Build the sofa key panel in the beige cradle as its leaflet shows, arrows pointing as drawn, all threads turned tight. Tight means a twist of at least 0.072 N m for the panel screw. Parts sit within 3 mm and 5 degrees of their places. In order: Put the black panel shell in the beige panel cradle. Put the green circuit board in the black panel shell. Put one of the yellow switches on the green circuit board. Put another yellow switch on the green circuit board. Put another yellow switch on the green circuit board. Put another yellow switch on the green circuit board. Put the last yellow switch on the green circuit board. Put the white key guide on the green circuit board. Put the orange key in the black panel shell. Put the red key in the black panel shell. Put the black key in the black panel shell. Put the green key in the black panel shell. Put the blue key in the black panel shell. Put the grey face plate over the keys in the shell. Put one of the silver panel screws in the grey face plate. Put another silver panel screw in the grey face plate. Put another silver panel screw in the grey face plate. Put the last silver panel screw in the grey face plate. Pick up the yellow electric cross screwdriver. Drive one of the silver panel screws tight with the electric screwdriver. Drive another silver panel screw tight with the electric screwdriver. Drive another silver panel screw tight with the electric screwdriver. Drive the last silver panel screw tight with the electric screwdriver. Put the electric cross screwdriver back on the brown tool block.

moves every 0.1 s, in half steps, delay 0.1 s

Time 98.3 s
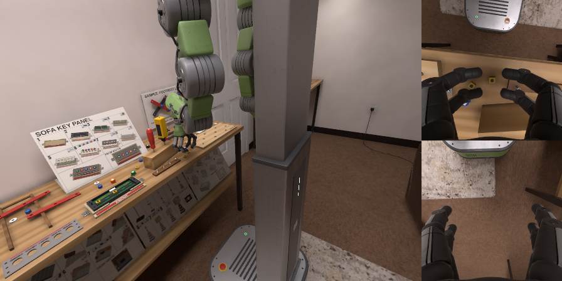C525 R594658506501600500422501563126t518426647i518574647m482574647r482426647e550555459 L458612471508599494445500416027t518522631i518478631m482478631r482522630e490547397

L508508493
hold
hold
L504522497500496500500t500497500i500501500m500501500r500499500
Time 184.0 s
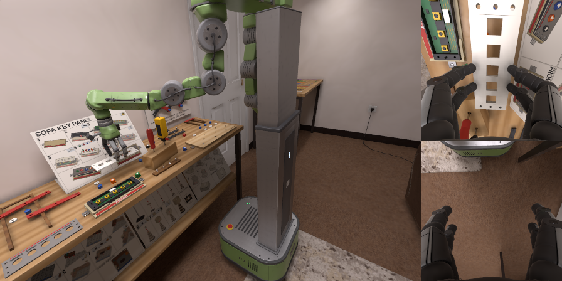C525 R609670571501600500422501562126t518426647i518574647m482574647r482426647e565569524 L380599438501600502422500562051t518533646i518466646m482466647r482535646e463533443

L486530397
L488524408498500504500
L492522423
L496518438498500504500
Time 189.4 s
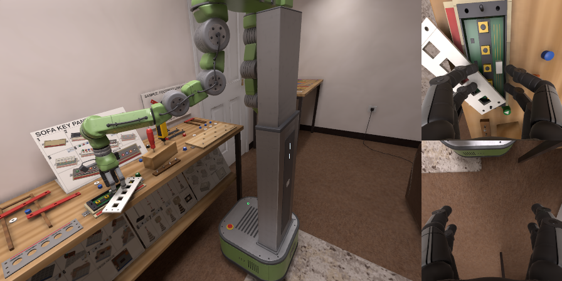C525 R609670571501600500422501562126t518426647i518574647m482574647r482426647e565569524 L389614409500600499428500569043t518530646i518470647m482468647r482530647e467541433

hold
Lm500504500
hold
hold
Lm500501500
hold
hold
Lm500500501
Lm500499501
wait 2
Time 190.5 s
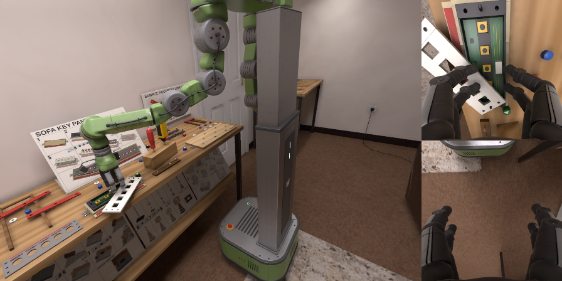C525 R609670571501600500422501562126t518426647i518574647m482574647r482426647e565569524 L389614409499600499428500569043t518530646i518470647m482471646r482530647e468541433

Lm500498500
hold
hold
Lm500498500
Lm500497501
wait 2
L507504499499504502500m500497501
L504504500499508502500
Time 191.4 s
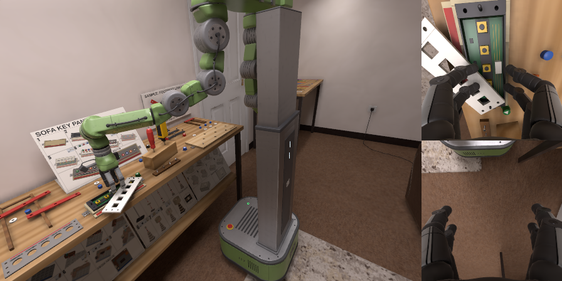C525 R609670571501600500422501562126t518426647i518574647m482574647r482426647e565569524 L389614409499600499428500570043t518530646i518470647m482471646r482530647e468541433

L503504504502510501500m500497501
L501504503502510501500
L501504503500510500500
L503504504500512500500
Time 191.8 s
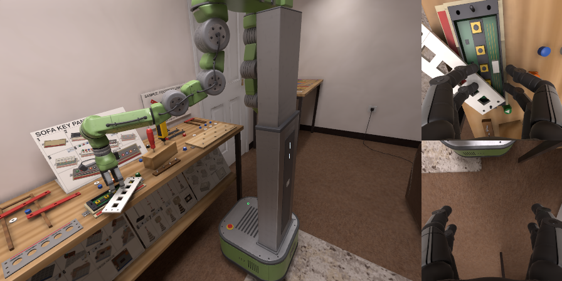C525 R609670571501600500422501562126t518426647i518574647m482574647r482426647e565569524 L388614410499600499434500575043t518530646i518470647m482468647r482530647e467541434

L502504505500512500500
L502504505501510503500m500501500
L503504504501508503500
Lm500503500
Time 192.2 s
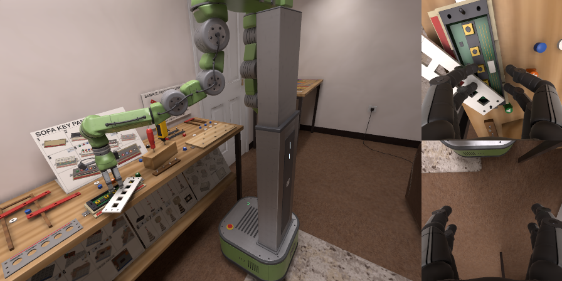C525 R609670571501600500422501562126t518426647i518574647m482574647r482426647e565569524 L387614411499600499439500579043t518530646i518470647m482467647r482530647e467541434

hold
Lm500504500
L507506499
Lm500505499
hold
Lm500505499
Lm500504500
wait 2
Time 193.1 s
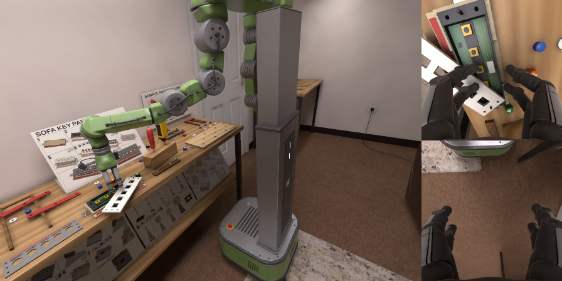C525 R609670571501600500422501562126t518426647i518574647m482574647r482426647e565569524 L387614411499600499440500580043t518530646i518470647m482471646r482530647e467541434

hold
hold
Lm500502501
hold
Lm500501501
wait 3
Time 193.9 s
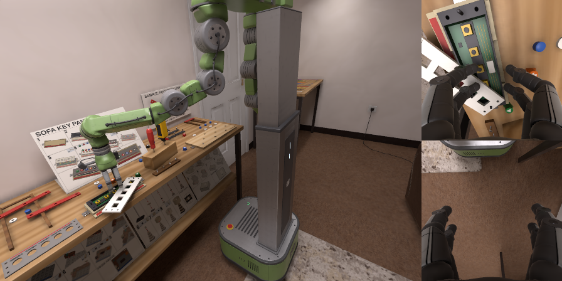C525 R609670571501600500422501562126t518426647i518574647m482574647r482426647e565569524 L387614411499600499440500580043t518530646i518470647m482471647r482530647e467541434

Lm500500501
hold
hold
Lm500499500
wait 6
Lm500499500
hold
Lm500498501
hold
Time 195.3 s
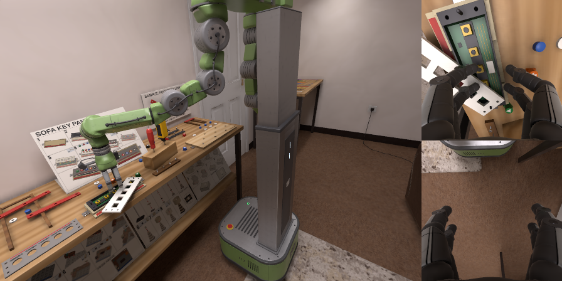C525 R609670571501600500422501562126t518426647i518574647m482574647r482426647e565569524 L387614411499600499440500580043t518530646i518470647m482470646r482530647e467541434

hold
hold
hold
hold
Lm500498501
hold
hold
hold
hold
hold
Lm500497501
hold
hold
hold
hold
hold
hold
hold
hold
hold
hold
hold
hold
Lm500496501
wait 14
L509504495
L511504496500500504500
L512504497498500508500
L513502500498500510500
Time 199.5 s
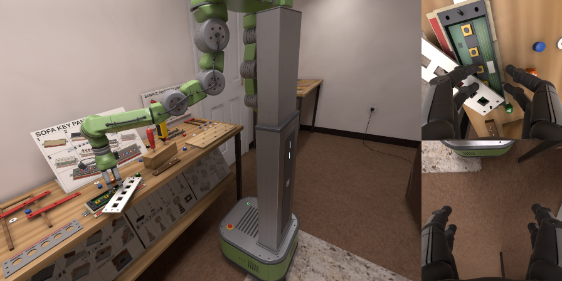C525 R609670571501600500422501562126t518426647i518574647m482574647r482426647e565569524 L387614411497600499440499580043t518530646i518470647m482470647r482530647e469542435

L513502500498500510500
L513504500498500510500
L513504501498500510500
L514504502498500510500
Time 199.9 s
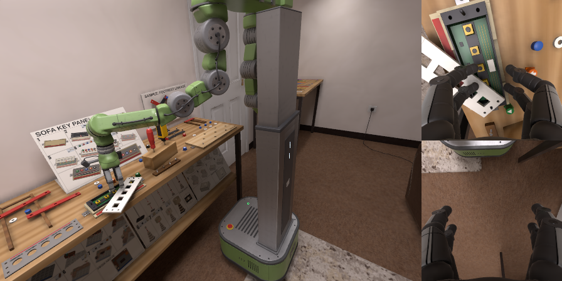C525 R609670571501600500422501562126t518426647i518574647m482574647r482426647e565569524 L388613411490599496440497580043t518530646i518470647m482469647r482530647e474545437

L514504502498500510500m500498501
L514504502498500508500
L513506501m500499501
L512506499
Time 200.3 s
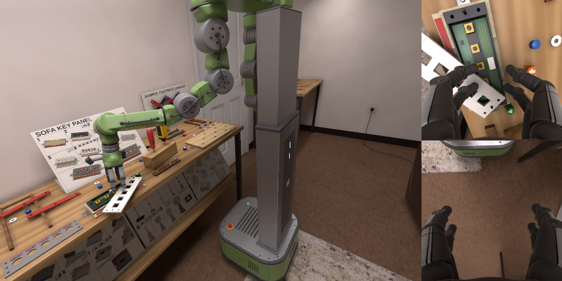C525 R609670571501600500422501562126t518426647i518574647m482574647r482426647e565569524 L389613412484599494440495580043t518530646i518470647m482468647r482530647e478547438

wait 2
Lm500499500
Lm500500501
Lm500500501
Lm500500501
Lm500501500
Lm500500499
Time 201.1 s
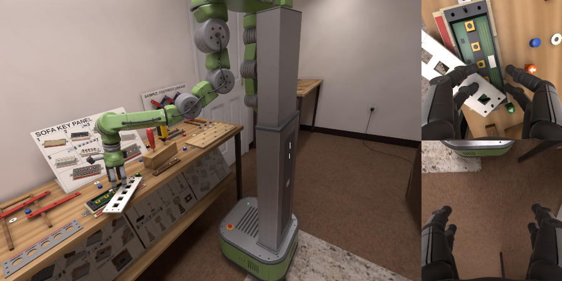C525 R609670571501600500422501562126t518426647i518574647m482574647r482426647e565569524 L390613412484599494440495580043t518530646i518470647m482469647r482530647e479547439

hold
hold
hold
Lm500501501
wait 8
Lm500501500
L507506499
L509506500
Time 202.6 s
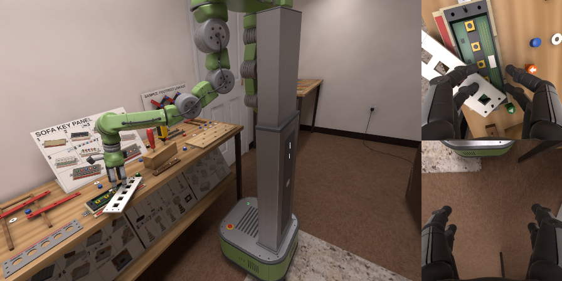C525 R609670571501600500422501562126t518426647i518574647m482574647r482426647e565569524 L390613412484599494440495580043t518530646i518470647m482470647r482530647e479547439

L513506500
L516506499
L516506499
L514508498m500499501
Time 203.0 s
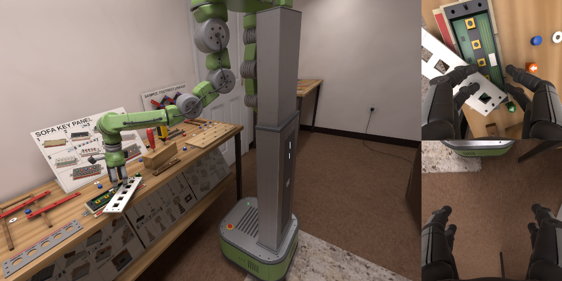C525 R609670571501600500422501562126t518426647i518574647m482574647r482426647e565569524 L391613413484599494440495580043t518530646i518470647m482471646r482530647e480547439

L513508495
L513508495
L511508496m500497501
L508508497
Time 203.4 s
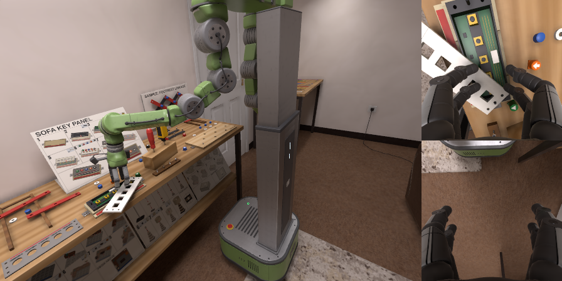C525 R609670571501600500422501562126t518426647i518574647m482574647r482426647e565569524 L393613413484599494440495580043t518530646i518470647m482473646r482530647e482548440

L508508497m500496501
hold
Lm500496501
Lm500499500
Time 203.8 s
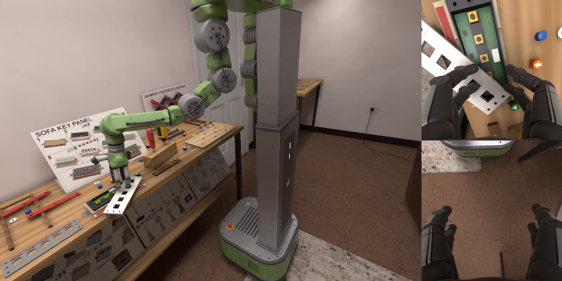C525 R609670571501600500422501562126t518426647i518574647m482574647r482426647e565569524 L393614413484599494440495580043t518530646i518470646m482469647r482530647e482548440

Lm500501500
L505504494i500499500
hold
hold
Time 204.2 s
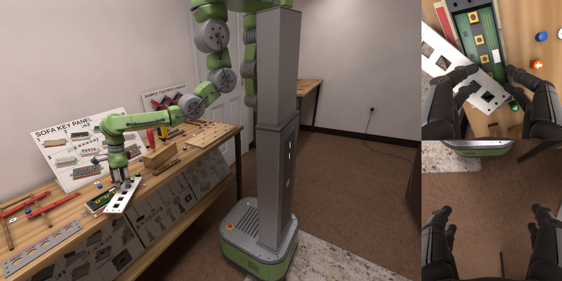C525 R609670571501600500422501562126t518426647i518574647m482574647r482426647e565569524 L393614412484599494440495580043t518530646i518471646m482470647r482530647e482548440

hold
L503502499502504501500
L502502501502510501500
L502502501500512500500
